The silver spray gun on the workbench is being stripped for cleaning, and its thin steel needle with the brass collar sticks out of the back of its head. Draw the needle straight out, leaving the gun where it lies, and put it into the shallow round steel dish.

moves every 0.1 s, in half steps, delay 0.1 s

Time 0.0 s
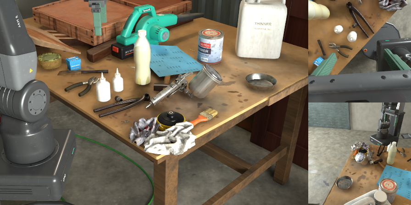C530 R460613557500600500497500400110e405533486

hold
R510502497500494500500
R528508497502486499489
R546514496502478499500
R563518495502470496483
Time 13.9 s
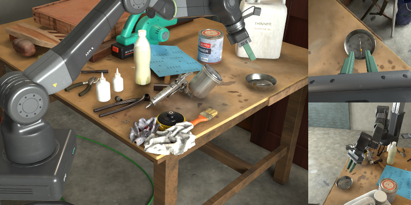C530 R593654593552586499499500400025e483585552

done
